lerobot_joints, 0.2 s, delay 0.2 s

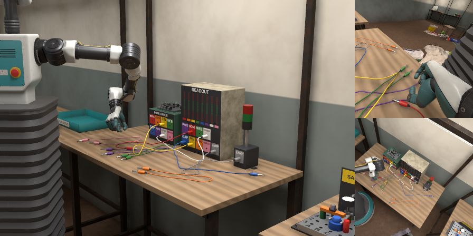R joints -45 91 104 -96 90 47, 95 -469 951, -17 -42 -89, -93 37 0, 12, tips 17 28 107, 17 66 108, 6 43 74, -10 41 66, -21 39 60. Torso joints 457. Base. Camera -1836 -732 1435, 98 0 -21, 0 -100 0
{"j1.pos": -45.3, "j2.pos": 90.6, "j3.pos": 103.8, "j4.pos": -96.1, "j5.pos": 90.4, "j6.pos": 47.2, "grip.pos": 12, "thumb_x.pos": 17.1, "thumb_y.pos": 27.9, "thumb_z.pos": 106.7, "index_x.pos": 17.3, "index_y.pos": 66.0, "index_z.pos": 108.0, "middle_x.pos": 6.3, "middle_y.pos": 43.2, "middle_z.pos": 74.1, "ring_x.pos": -9.8, "ring_y.pos": 40.6, "ring_z.pos": 66.1, "little_x.pos": -21.0, "little_y.pos": 39.0, "little_z.pos": 59.5, "t1.pos": 456.9, "forward.pos": 0.0, "left.pos": 0.0, "turn_left.pos": 0.0}

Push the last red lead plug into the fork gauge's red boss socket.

{"j1.pos": -46.0, "j2.pos": 91.3, "j3.pos": 104.0, "j4.pos": -95.6, "j5.pos": 89.5, "j6.pos": 47.4, "grip.pos": 12, "thumb_x.pos": 17.2, "thumb_y.pos": 27.8, "thumb_z.pos": 106.7, "index_x.pos": 17.2, "index_y.pos": 65.7, "index_z.pos": 107.9, "middle_x.pos": 6.3, "middle_y.pos": 43.3, "middle_z.pos": 74.3, "ring_x.pos": -9.8, "ring_y.pos": 40.7, "ring_z.pos": 65.6, "little_x.pos": -21.6, "little_y.pos": 38.8, "little_z.pos": 59.5, "t1.pos": 456.9, "forward.pos": 7.4, "left.pos": -4.9, "turn_left.pos": 5.7}
